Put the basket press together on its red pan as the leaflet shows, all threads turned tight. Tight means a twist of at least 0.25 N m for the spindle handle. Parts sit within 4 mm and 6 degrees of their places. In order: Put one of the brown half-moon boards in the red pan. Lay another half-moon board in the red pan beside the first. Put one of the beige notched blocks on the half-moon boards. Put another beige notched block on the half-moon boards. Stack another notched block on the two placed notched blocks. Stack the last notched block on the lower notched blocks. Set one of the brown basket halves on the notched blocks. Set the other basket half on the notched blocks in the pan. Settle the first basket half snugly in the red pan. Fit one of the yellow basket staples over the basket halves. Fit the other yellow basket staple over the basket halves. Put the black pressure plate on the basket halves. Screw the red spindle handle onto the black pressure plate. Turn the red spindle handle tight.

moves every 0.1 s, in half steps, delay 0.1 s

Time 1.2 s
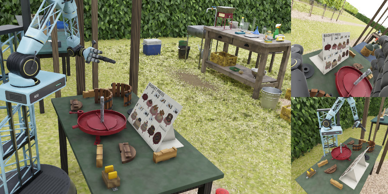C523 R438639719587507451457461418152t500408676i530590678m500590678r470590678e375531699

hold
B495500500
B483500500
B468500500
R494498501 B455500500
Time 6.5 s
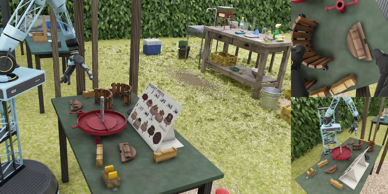C523 R391683729522590463405529514148t500413676i530625657m500584678r470625657e352526690

R495532495513534511500
R495532495511534512500
R495532497511536512500
R493530498509536512500
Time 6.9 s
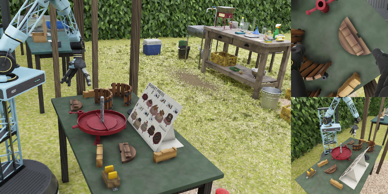C523 R389690728506594468410519540148t500413676i530625657m500584678r470625657e359529689

R493530498507536513500
R493532498505536513500
R495532497505536513500
R495532497503536514500
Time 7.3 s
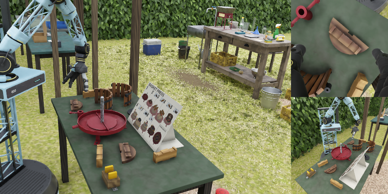C523 R388697728489596473423510564148t500413676i530625657m500584678r470625657e367534687

R495532495502536514500
R493532498502534514500
R493532498500534515500
R493532498498536515500
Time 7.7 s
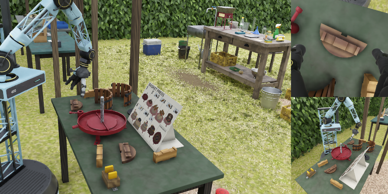C523 R386704728474594479442502581148t500413676i530625657m500584678r470625657e376541685

R495532497496534516500
R495528497496530516500
R495526497495526514500
R496520499497520511500
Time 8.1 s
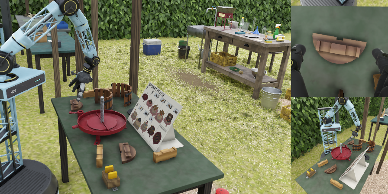C523 R384711727459590484463500593148t500413676i530625657m500584678r470625657e386549683

R498514499498516507500
R498506499
R498502499500502502500
hold
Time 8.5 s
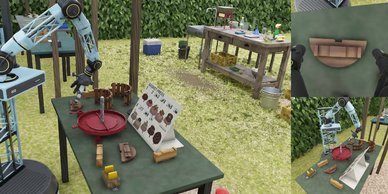C523 R384713727454588486472500596148t500413676i530625657m500584678r470625657e390553682

R502500500500500500500
R500502500
R501522496
R502542493500502500500
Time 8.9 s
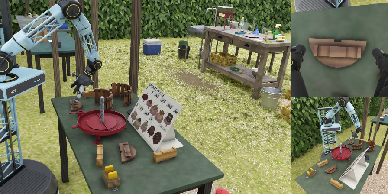C523 R384714727453587486472500596148t500413676i530625657m500584678r470625657e390553681

R503552495
R501548498
R500534498
R500518498
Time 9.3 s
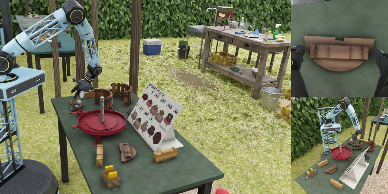C523 R384724726453587487473500596148t500413676i530625657m500584678r470625657e395561683

hold
R500500500
R500500500
hold
Rt500502500m500498500
Rt500506500m500495500
Rt500509500m500492500
Rt500511500m500490500
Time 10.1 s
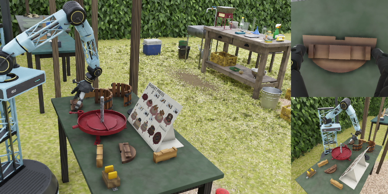C523 R384725726453587487473500596144t500415676i530625657m500583678r470625657e396562684

Rt500504501i500499501m500492502r500499500
Rt500513504i500496503m500476504r500496503
Rt500523504i500492506m500459503r500493506
Rt500527503i500493506m500456501r500492506
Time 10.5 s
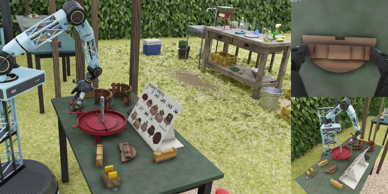C523 R384725726453587487473500596131t500421677i530624658m500576679r470623658e396562684

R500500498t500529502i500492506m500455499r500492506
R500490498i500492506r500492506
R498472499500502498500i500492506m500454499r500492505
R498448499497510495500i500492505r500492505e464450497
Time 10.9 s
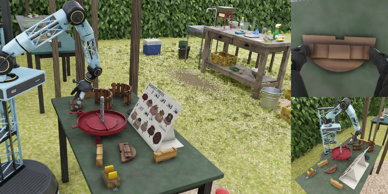C523 R384725726453587487473500596128t500423677i530614666m500575679r470614665e396561684

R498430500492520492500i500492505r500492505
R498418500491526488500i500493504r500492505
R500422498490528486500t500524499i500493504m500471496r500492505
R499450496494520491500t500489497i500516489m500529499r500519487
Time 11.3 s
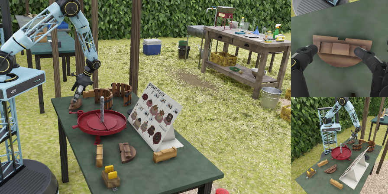C523 R384711726457590489486505599069t500444679i530605672m500536679r470604672e386548682

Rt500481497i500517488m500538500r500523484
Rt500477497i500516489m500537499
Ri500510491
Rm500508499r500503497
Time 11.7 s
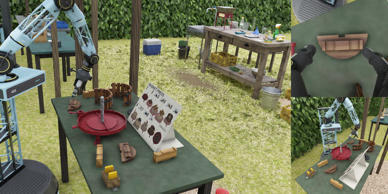C523 R384705726460591490495508600108t500433677i530618662m500564679r470622660e380542681

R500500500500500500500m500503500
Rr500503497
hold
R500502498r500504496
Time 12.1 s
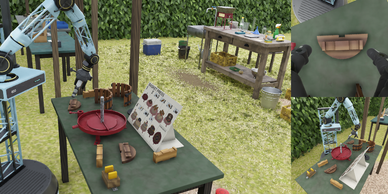C523 R384705726460591490495509600122t500427676i530624657m500572678r470622660e380542681

R496512499503498503500t500496500m500503500
R494522500506494507500t500493500m500507500
R492530500509492510500t500491500m500510500r500503497
R492532500509492512500t500491500m500510500
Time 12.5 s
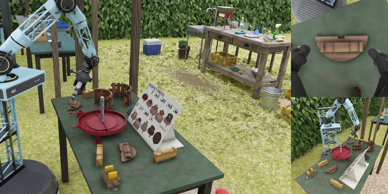C523 R383708726457590491492506599132t500422676i530624657m500577678r470622660e383545680

R494528500509494510500t500493500r500503497
R496518499506496507500
R498508499
Rr500503497
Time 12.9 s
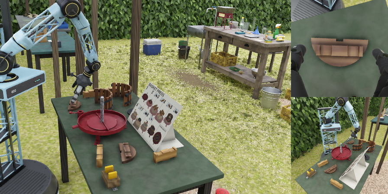C523 R382713726452587494487500599148t500414676i530624657m500585678r470621660e390551678

Rt500499500
hold
R500506500r500503497
R498526500
R498544500r500503497
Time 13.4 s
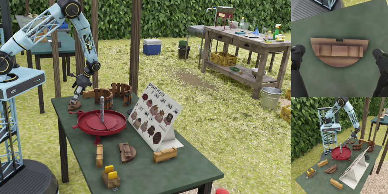C523 R382714726452587494487500599149t500412676i530624657m500585678r470619662e390552678

R500552500r500503497
R500546500r500503497
R500530500r500503497
R500514500
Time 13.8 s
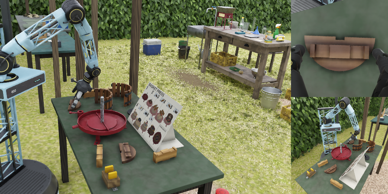C523 R382724726451587494487500599149t500412676i530624657m500585678r470617664e395559681

R500506498
hold
R500500500
hold
Rt500503500m500497500r500509492
Rt500507500m500494500
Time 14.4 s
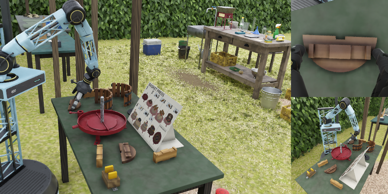C523 R382726726452587494487500599150t500412676i530624657m500585678r470616665e396561681

Rt500509500m500491500
Rt500511500m500489500
Rt500506502i500499501m500488502r500504496
Rt500515504i500497503m500473504r500501500
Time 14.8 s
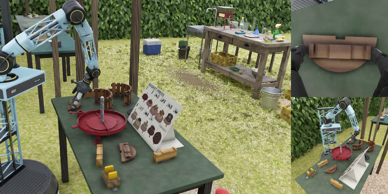C523 R382725726452587494487500599134t500420676i530624657m500578678r470620661e396561682

Rt500525504i500494505m500457502r500497503
Rt500527503i500492506m500456501r500494505
R500498498t500530502i500492506m500454499r500492506
R498486499i500492506r500492506
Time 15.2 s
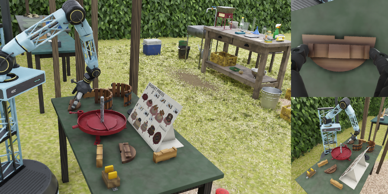C523 R382725726452587494487500599129t500422677i530619661m500575679r470617663e396561682

R498468499500502498500i500492505r500494504
R498444499495512495500i500492505r500494504
R498436499492516494500i500492505
R498460500495510495500t500528502i500494504r500496503
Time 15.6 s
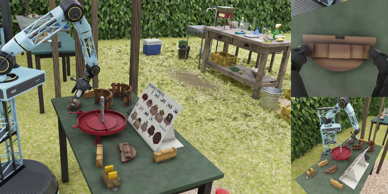C523 R382719726453588494491502600128t500423677i530609668m500575679r470609670e392555680

R500488500i500494504
Rt500527502i500493504m500455500r500499501
Ri500493504r500502499
R500488498500504498500i500493504
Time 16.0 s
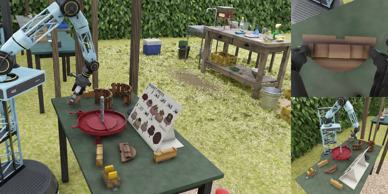C523 R382714726455589494496504600128t500423677i530602673m500575679r470605672e388550680

R500456498494518493500
R500428498491528488500t500528502m500454499
R499422494488534486500e418424496
R501434489488534486500e422434495
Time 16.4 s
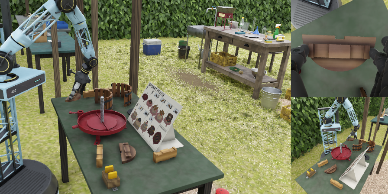C523 R382706726459591496507507599128t500423677i530595676m500575679r470607671e381542678

R507446486488534486500
R509456479490534486500
R510466475493536487500
R512472474493536487500
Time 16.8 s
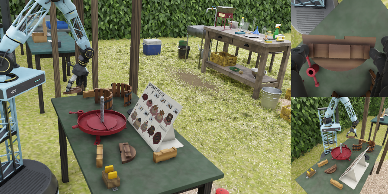C523 R383694723468595499534513593128t500423677i530595676m500575679r470608671e366530677

R513478470493536487500
R515482469493534489500
R516486467495536489500
R516486467495536489500
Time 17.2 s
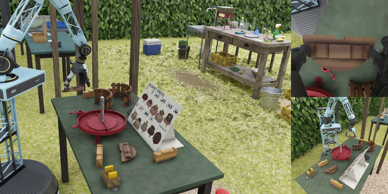C523 R386689717476597502559513580128t500423677i530595676m500575679r470608671e357523674

R514486465495536489500
R516484465497536488500
R516484465499536488500
R516484467499536488500
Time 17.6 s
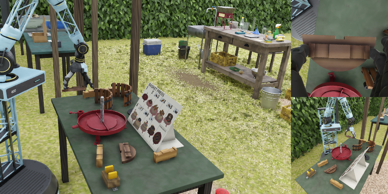C523 R390686709485599504579509560128t500423677i530595676m500575679r470608671e350519671

R516484465499536490500
R518484464499538490500
R519484462501538489500
R517484463502536491500
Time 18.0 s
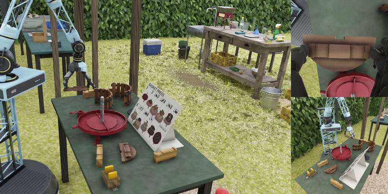C523 R394683702495600507593502536128t500423677i530595676m500575679r470608671e343515667

R519484460504536491500
R521484460504538491500
R521482460504538491500
R523482459506536490500
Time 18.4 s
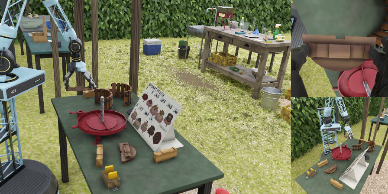C523 R398680694504599510599495509128t500423677i530595676m500575679r470608671e337513663

R524480459508536492500
R525480454508536492500
R530480455508536492500
R531480453508536492500
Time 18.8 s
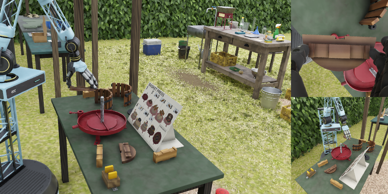C523 R403676685514598513598489481128t500423677i530595676m500575679r470608671e333510658

R532478448511536493500
R531476444511536493500
R532474440513536493500
R531474436513536493500
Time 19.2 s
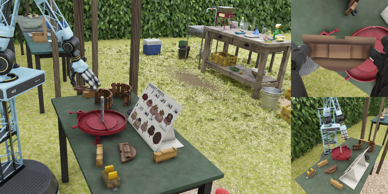C523 R410671674523596516588486455128t500423677i530595676m500575679r470608671e329509653

R533472429514536492500
R534468423515536494500
R536464414515534494500
R540462407515532494500
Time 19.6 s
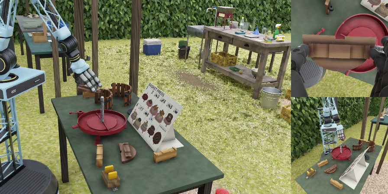C523 R417665659532593518572489432128t500423677i530595676m500575679r470608671e325508647

R543460404513528495500
R543476409513526495500
R537520426512522497500
R528562447508516498500
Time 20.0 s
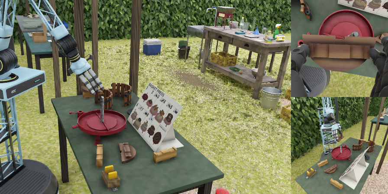C523 R426658639540590521555495417128t500423677i530595676m500575679r470608671e325508642

R516582473503510497500e588526471
R504582491503506497500e579528471
R498580500501504498500
R498580500502504500500
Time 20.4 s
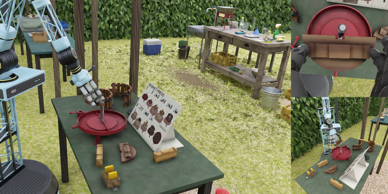C523 R430673632542588521548498412128t500423677i530595676m500575679r470608670e342513635

R498578500502504500500e579538486
R500578502501504498500e584544499
R500578502501504498500e585548503
R500570500502504500500
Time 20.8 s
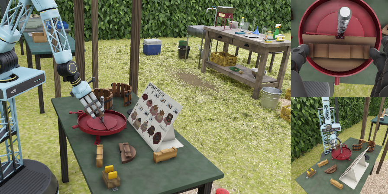C523 R430690632543588521546499411128t500423677i530595676m500575679r470608670e359522631

R498554499
R498532500
R500512500
hold
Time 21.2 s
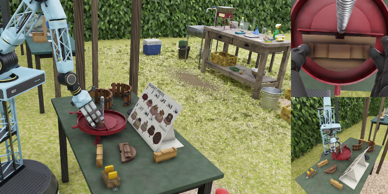C523 R430702632543587522544500410128t500423677i530595676m500575679r470608670e372530632

hold
hold
hold
R505508503
R511518503498502499500
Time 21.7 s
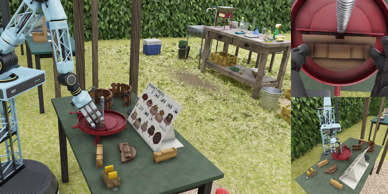C523 R430703632544587521544500410128t500423677i530595676m500575679r470608670e372530632

R514524505
R511524503498500500500
R507516502
R504508501
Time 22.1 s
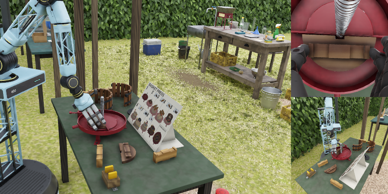C523 R432708633544588520544499410128t500423677i530595676m500575679r470608670e378534634

hold
hold
hold
R500500500
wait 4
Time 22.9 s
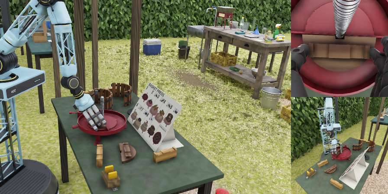C523 R433708633544588520544499410129t500423677i530595676m500575679r470608670e378535635

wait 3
Rt500520502m500467501
Rt500506501m500490502
Rt500499500m500501500
hold
Rt500499500
Rm500500501
Rt500497501m500503501
Rt500493500i500511494m500508500r500506496
Rt500491500i500517491r500509494
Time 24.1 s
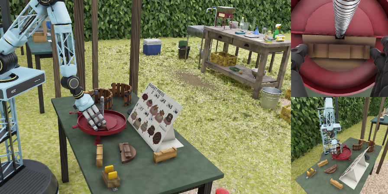C523 R433708633544588520544499410137t500419677i530595676m500579679r470608670e378535634

Rt500491499i500519489m500504499
Rt500496499i500516489r500506495
Rt500501500i500511491r500505496
R500496500i500509492r500505496
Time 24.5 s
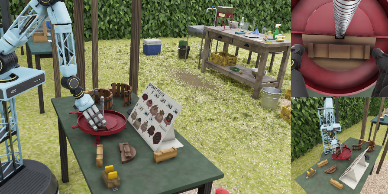C523 R433708633544588520544499410151t500411676i530616664m500585678r470615666e379535635

R500484500i500506495r500505496
R499466502499500502500i500504497r500505496
R499440502500502506500i500502498r500505496
R498424500500502506500r500505496
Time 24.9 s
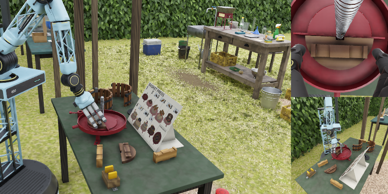C523 R433703633543588519544499410148t500413676i530624657m500585678r470619662e375532634

R500426498500500506500r500505496
R500440500500500506500
R502448500499502504500
R500448500499502504500r500502498e454472528
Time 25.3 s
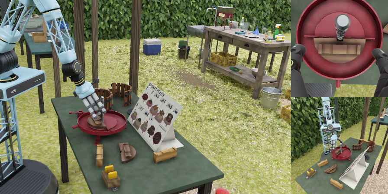C523 R433688633539590518542500409148t500413676i530624657m500585678r470623659e359522630

R500444500499500504500e456472544
R500440502500500506500
R498440500500502506500
R500434498498502507500
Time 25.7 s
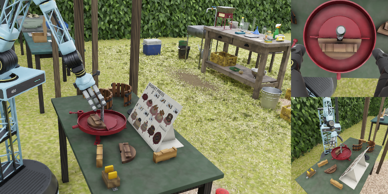C523 R433676633537591518542501409148t500413676i530624657m500585678r470623659e349516637

R503424497498502509500
R510420489499502511500
R531434467496504516500
R554460447495506520500
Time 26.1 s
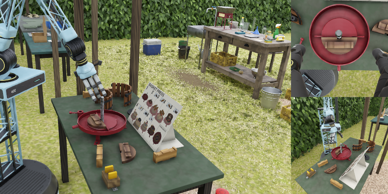C523 R434660631532593516540502408149t500413676i530624657m500585678r470623659e337511644

R570500435495506522500
R573530430495506520500
R572546428494506518500
R573548430494506516500
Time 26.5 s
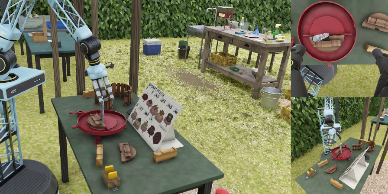C523 R448661617518598511535504406149t500413676i530624657m500585678r470623659e352517646

R573548430494506516500
R570546428493506514500
R571548430493506514500
R571548430493506514500
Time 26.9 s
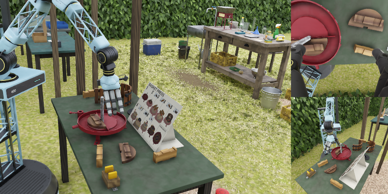C523 R463671602506600507530505405149t500413676i530624657m500585678r470623659e375531644

R571548430494506516500
R569550431494506516500
R562560437494506516500e574596452
R556572446492506517500e561594431
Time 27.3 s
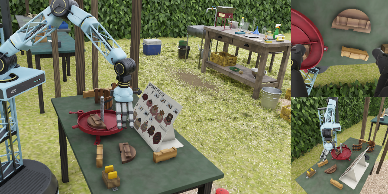C523 R478681587493600503526504403149t500413676i530624657m500585678r470623659e395551639

R543586458491508515500e553596441
R528598474491508515500e552600470
R514596490493506514500
R505584497495504512500
